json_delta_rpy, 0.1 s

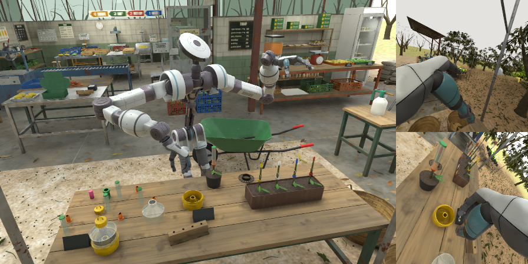R 534 -427 257, 6 -17 -98, 60 79 -10, 32, tips 21 32 153, 33 84 155, 9 84 154. L 590 450 714, 81 -20 -55, -49 -75 -44, 119, tips 21 13 152, 30 -130 154, 6 -130 154. Base. Camera 1609 -964 1041, -77 48 -42, 54 84 -2

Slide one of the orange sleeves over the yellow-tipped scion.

{"right": {"position": {"x": -16.4, "y": -11.7, "z": -9.5}, "rotation": {"roll": -0.2, "pitch": -0.7, "yaw": -1.5}}}
